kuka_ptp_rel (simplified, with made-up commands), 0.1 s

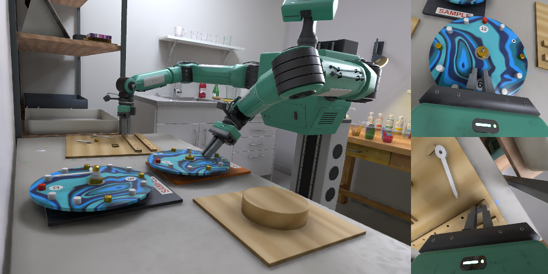R joints 92 63 -104 84 -88 77 -132, 615 -492 34, 1 1 -100, -46 -89 -1, 13. L joints 91 16 -113 128 38 -92 120, 478 16 52, 68 0 -73, 0 -100 0, 13. Torso joints 564. Base. Camera 962 799 292, -51 -84 -19, -86 50 8

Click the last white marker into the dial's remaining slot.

R: PTP_REL {A1 0.28, A2 0.18, A3 0.11, A4 0.26, A5 0.02, A6 0.36, A7 0.07}
R: GRIP(0.0)
